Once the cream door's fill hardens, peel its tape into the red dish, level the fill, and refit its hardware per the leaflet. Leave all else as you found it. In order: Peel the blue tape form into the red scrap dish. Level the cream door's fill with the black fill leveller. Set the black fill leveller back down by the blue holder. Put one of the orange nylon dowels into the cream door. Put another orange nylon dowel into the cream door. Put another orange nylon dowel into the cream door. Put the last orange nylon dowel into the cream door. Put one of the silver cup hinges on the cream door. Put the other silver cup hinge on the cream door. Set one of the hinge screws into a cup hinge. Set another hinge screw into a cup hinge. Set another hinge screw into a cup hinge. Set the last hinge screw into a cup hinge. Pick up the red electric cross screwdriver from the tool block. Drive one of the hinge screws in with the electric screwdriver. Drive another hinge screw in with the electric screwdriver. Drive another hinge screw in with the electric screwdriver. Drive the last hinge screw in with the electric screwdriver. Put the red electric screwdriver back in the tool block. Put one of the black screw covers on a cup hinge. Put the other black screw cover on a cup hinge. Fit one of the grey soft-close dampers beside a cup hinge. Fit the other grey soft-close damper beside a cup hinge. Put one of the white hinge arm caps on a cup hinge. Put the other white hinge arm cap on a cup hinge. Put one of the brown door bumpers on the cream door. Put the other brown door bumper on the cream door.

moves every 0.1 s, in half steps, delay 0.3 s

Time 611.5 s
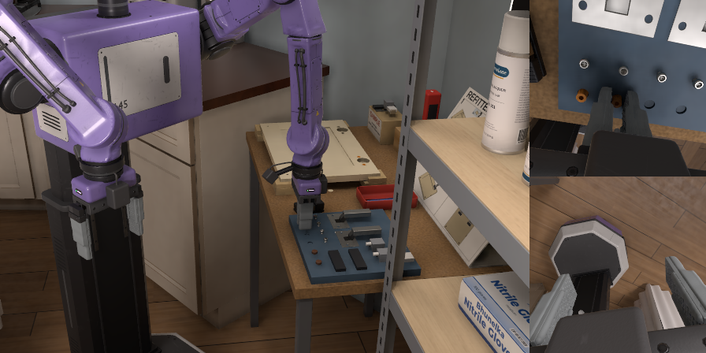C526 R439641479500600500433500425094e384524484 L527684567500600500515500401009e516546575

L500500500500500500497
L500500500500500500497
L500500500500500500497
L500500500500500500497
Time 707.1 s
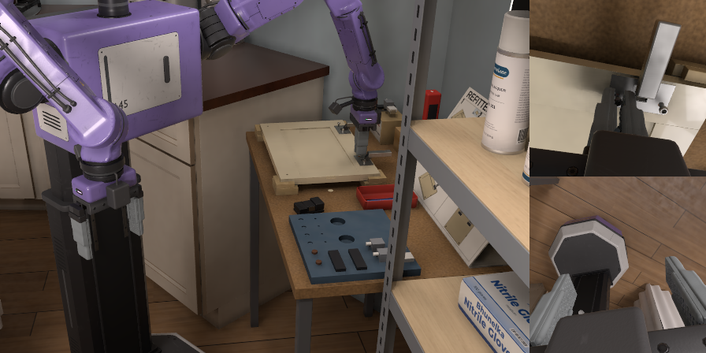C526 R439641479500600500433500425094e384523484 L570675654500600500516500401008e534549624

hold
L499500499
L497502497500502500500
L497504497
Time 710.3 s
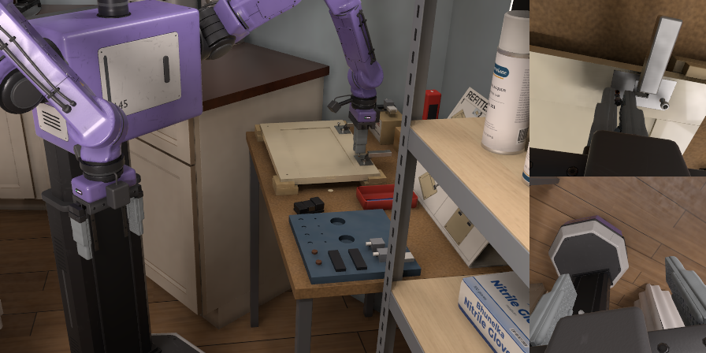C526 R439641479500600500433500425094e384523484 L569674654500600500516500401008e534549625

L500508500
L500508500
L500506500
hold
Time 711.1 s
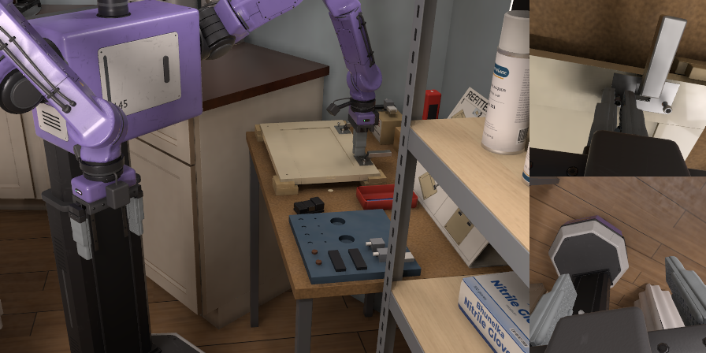C526 R439641479500600500433500425094e384523484 L569676654500600500515500401008e534550626

hold
hold
hold
L500474500
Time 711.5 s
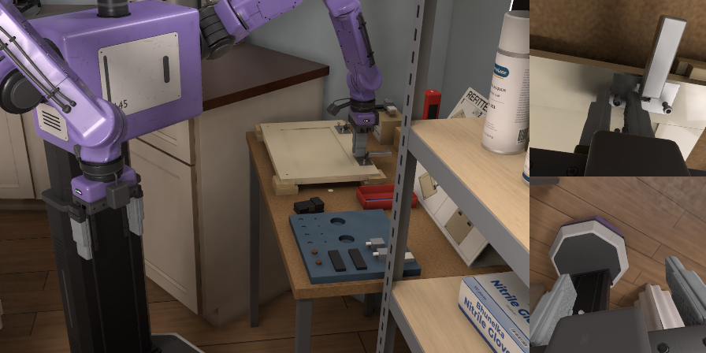C526 R439642479500600500433500425094e384523484 L569677654500600500515500401015e534550626

L503448500500500500504
L516414501
L530394504500498500507
L551384508
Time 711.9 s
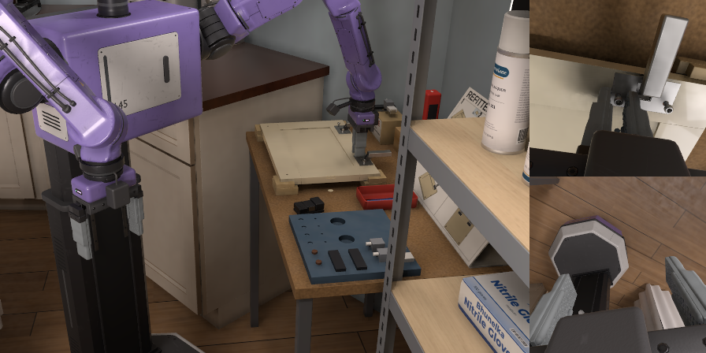C526 R439641479500600500433500425094e384523484 L568675654500600499515499401016e533548626

L568382511500498503507e482470468
L576384514e487482473
L582386514500498503508
L585388514
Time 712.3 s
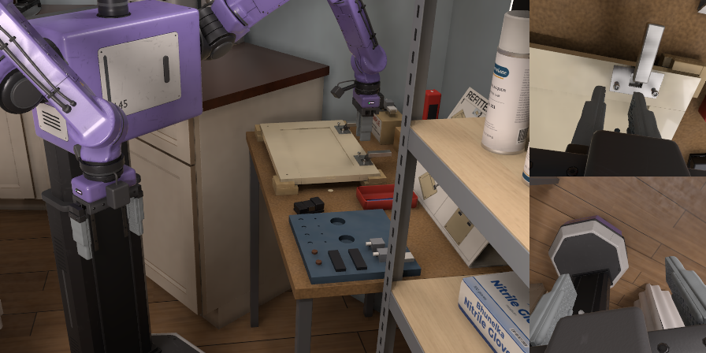C526 R439642479500600500433500425094e384523484 L573660655501600499516499401033e529541621

L589390512500498500509
L596400517
L606412518500498500511
L616438519
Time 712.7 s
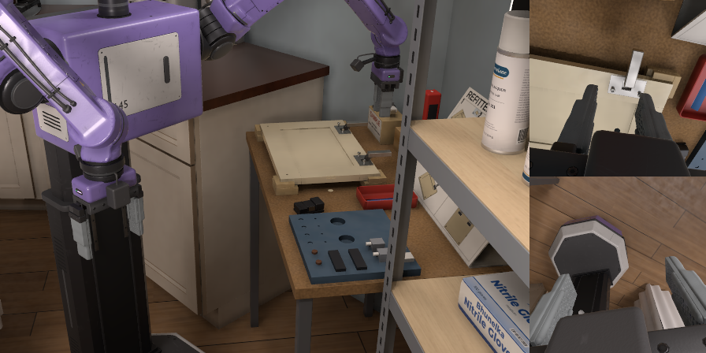C526 R439641479500600500433500425094e384524484 L586643657500600499517499401050e528540620

L622462519500498500505
L606488518
L585502517
L552508513
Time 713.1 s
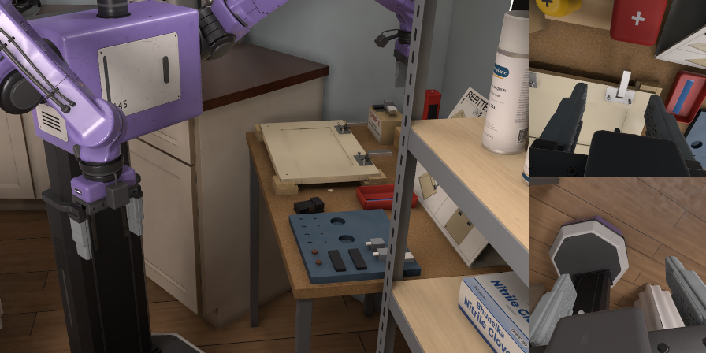C526 R439641479500600500433500425094e383524484 L602629660499600499517499402066e533548625

L528506508
hold
hold
hold
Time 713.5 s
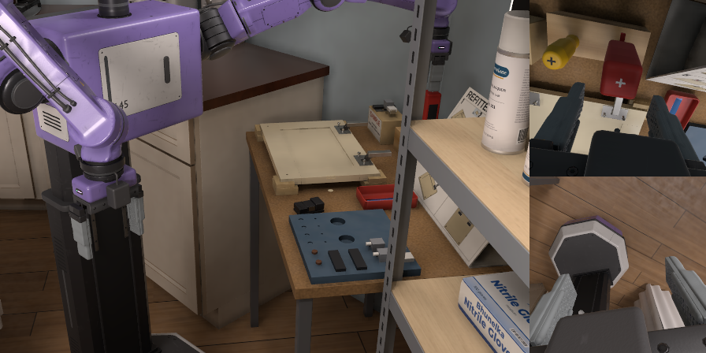C526 R439641479500600500433500425094e384524484 L614629662499600499518500402066e538562632

hold
L506520497501500499500
L508538497
L507562496
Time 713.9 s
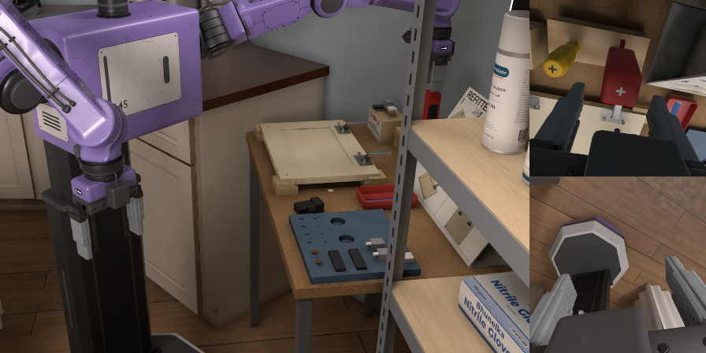C526 R439641479500600500433500425094e384524484 L615629662499600499518500402066e538563632

L506576497
L503582500
L501580501
L499564501
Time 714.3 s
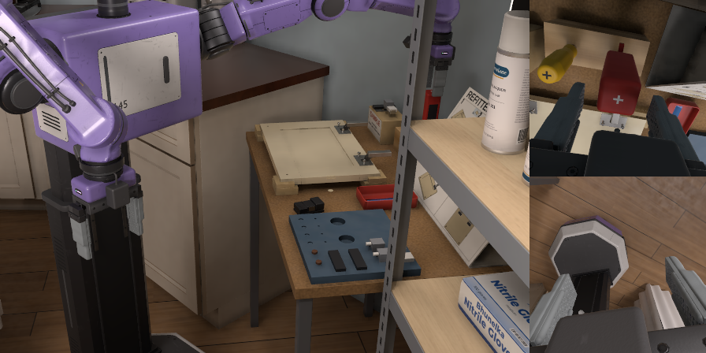C526 R439641479500600500433500425094e384524484 L616635662500600500518500402066e539567632

L499548501
L500528500
L500514500
hold
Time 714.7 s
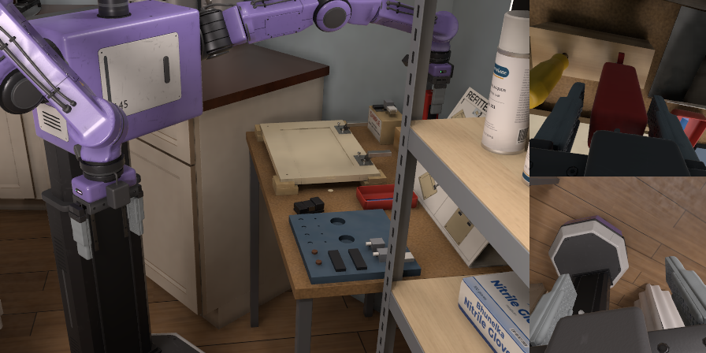C526 R439641479500600500433500425094e384524484 L616647662500600500518500402066e540572632

L500500500500500500460
L500500500500500500460
L500500500500500500460
L500500500500500500490
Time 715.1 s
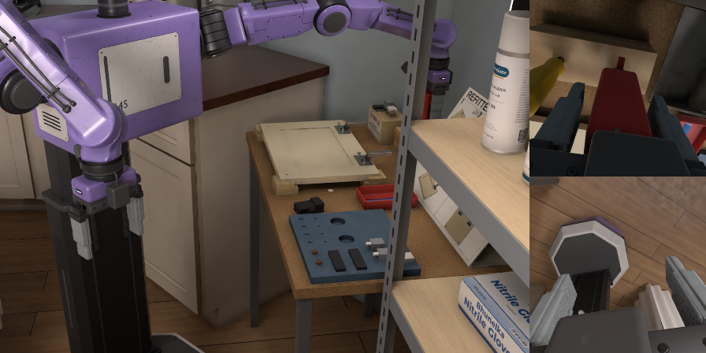C526 R439641479500600500433500425094e384524484 L616649662500600500518500402066e541573632

L500500500500500500490
L500500500500500500490
hold
hold
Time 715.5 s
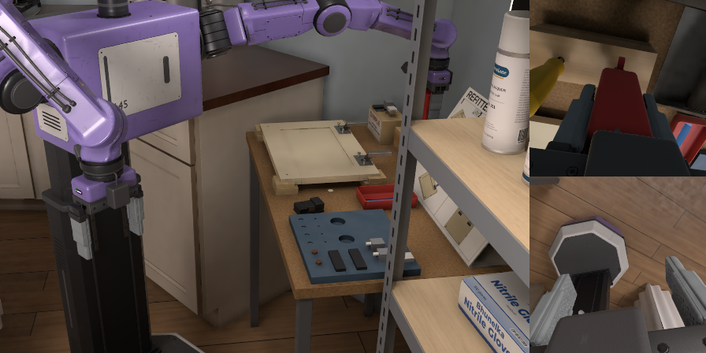C526 R439641479500600500433500425094e384524484 L616649662500600500518500402046e541574632

hold
hold
L500472500
L500440500
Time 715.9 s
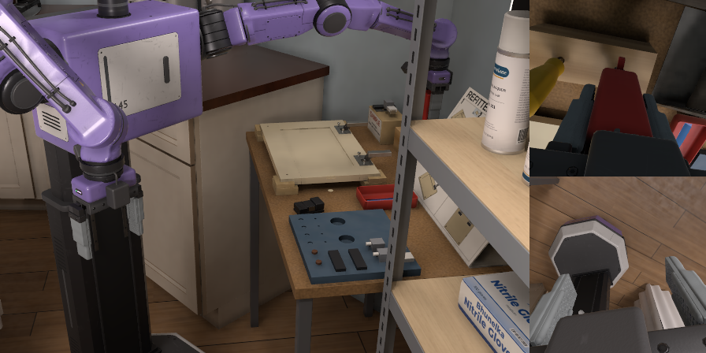C526 R439641479500600500433500425094e384524484 L616649662500600500518500402046e541574632

L499400499
L493376496e487430490
L469386483
L439414473
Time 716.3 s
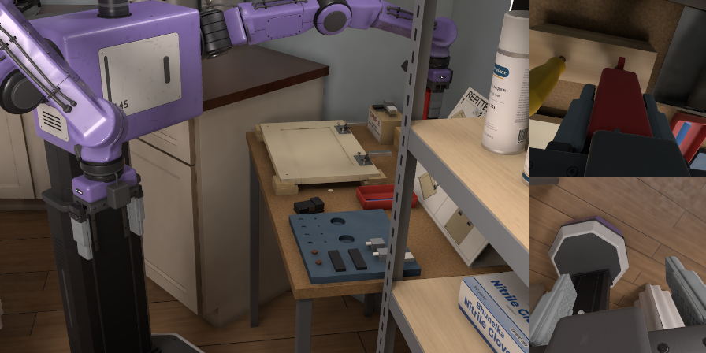C526 R439641479500600500433500425094e384524484 L617646662500600500518500402046e540570632

L405448459
L378470452500502500500
L361484447
L354492445e421390424
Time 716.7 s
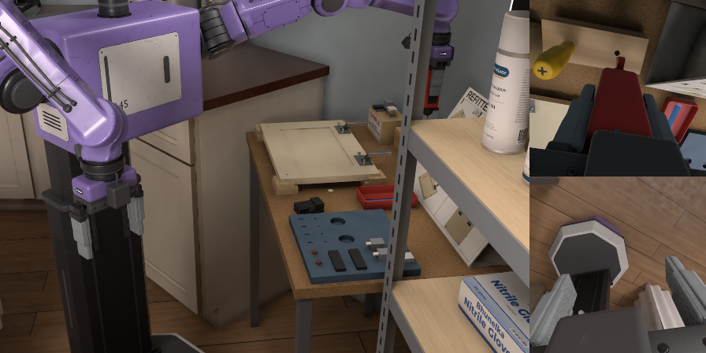C526 R439641479500600500433500425094e384523484 L612630659500600500518500402046e536553626

L353496444500502503500
L356500444
L375508450500502503500
L401520461
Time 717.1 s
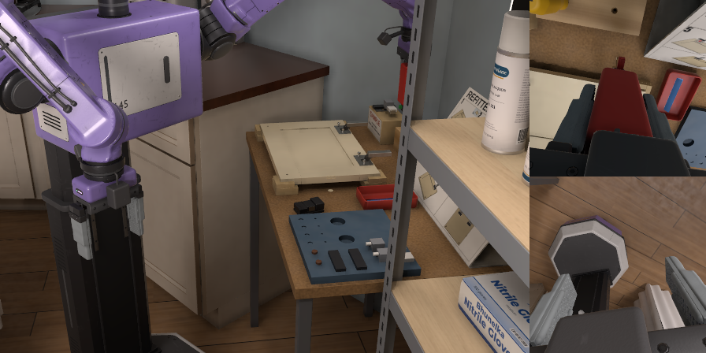C526 R439641479500600500433500425094e384523484 L593628651501600500517500401046e524534615

L435520475
L463516486
hold
hold
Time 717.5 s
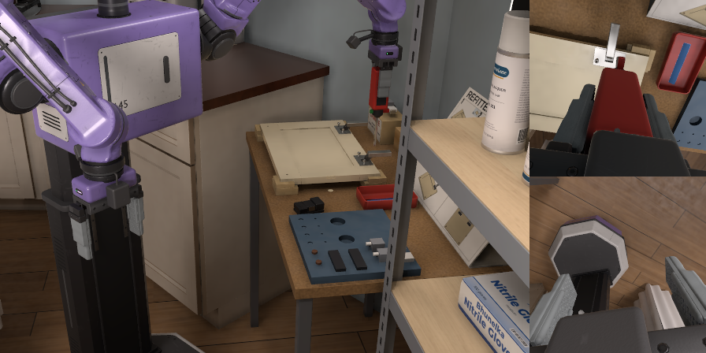C526 R439642479500600500433500425094e384523484 L574630644500600500516500401046e515527608

hold
hold
hold
L497512494
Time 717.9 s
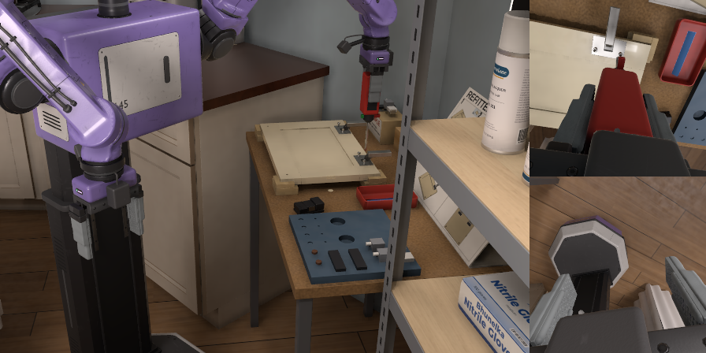C526 R439641479500600500433500425094e384523484 L572631643500600500516500401046e514526608

L497528489
L497536489
L497534492
L497522497
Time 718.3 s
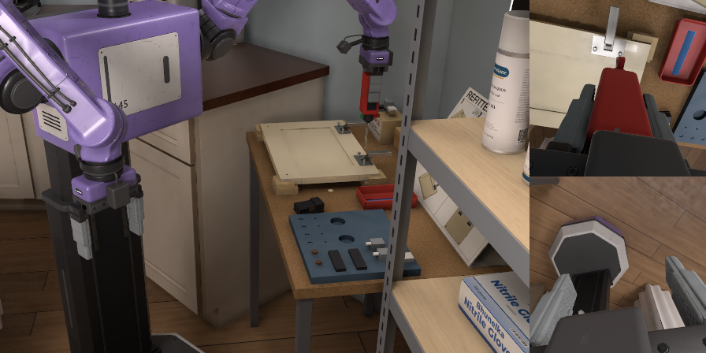C526 R439641479500600500433500425094e384523484 L571632643500600500516500401046e515527608

hold
hold
hold
hold
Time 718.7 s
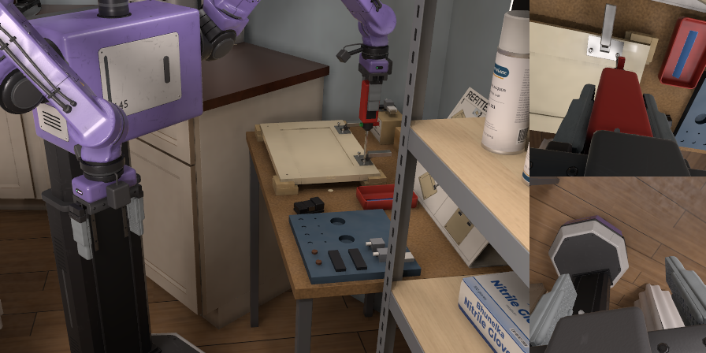C526 R439641479500600500433500425094e384523484 L571637641500600500516500401046e516528608

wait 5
L499500499
L499506499
L499512499
L499514499
L499516499
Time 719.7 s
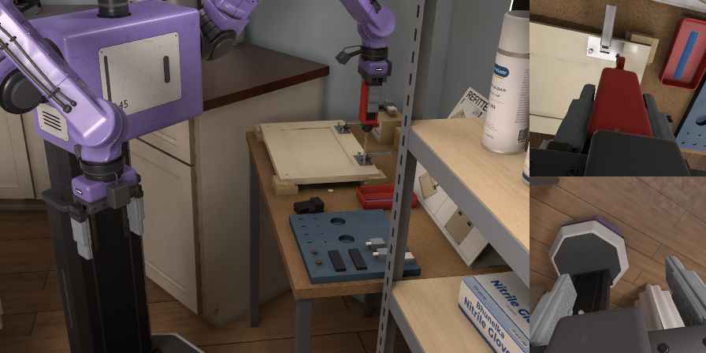C526 R439641479500600500433500425094e384523484 L571638641500600500516500401046e517528608

hold
L500516500
L500516500
hold
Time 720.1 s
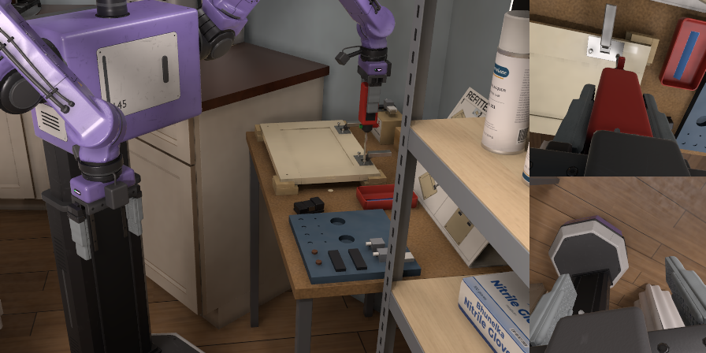C526 R438642479500600500433500425094e384523484 L571638641501600501516501401046e517528608

L500518500
hold
L500516500
hold
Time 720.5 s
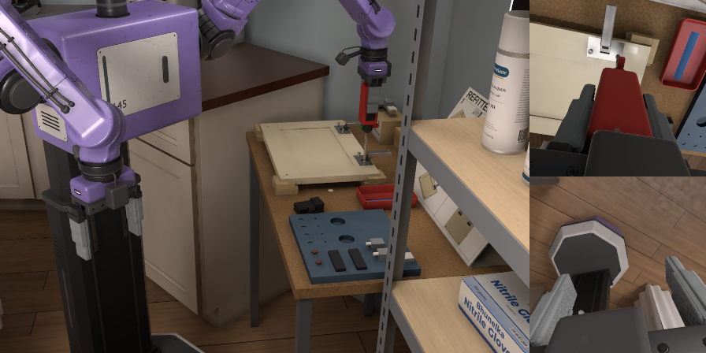C526 R439642479500600500433500425094e384523484 L571638641501600501516500401046e517529608

L500516500
hold
L500516500
L500516500
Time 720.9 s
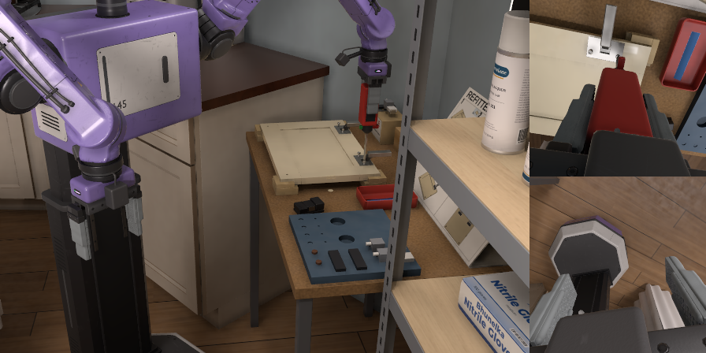C526 R439642479500600500433500425094e384523484 L571639641501600501516500401046e517529608

L499516499
hold
L500516500
L500516500
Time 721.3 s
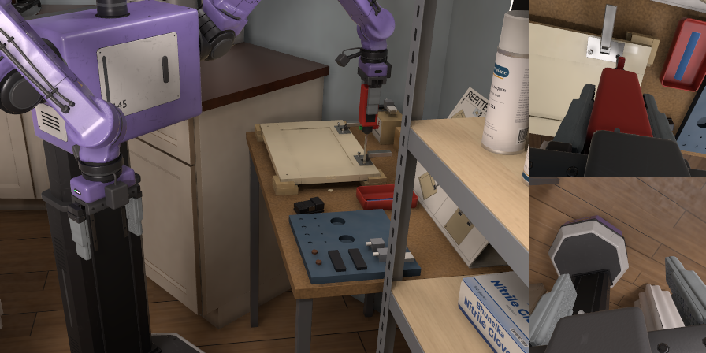C526 R439642479500600500433500425094e384523484 L571639641501600501516500401046e517529608

hold
L500516500
L500516500
L500516500
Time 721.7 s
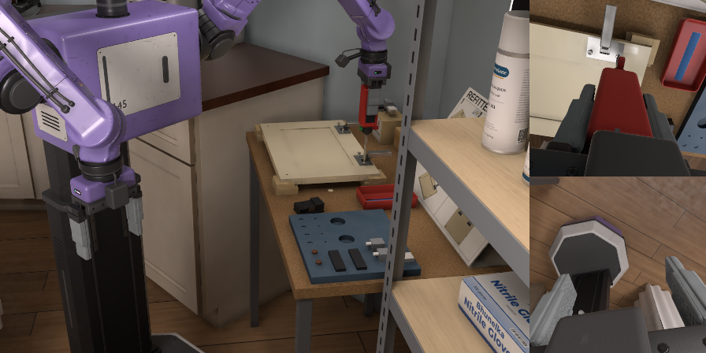C526 R439642479500600500433500425094e384523484 L571639641501600501516501401046e518529608

L500516500
L499516499
L500516500
L500516500
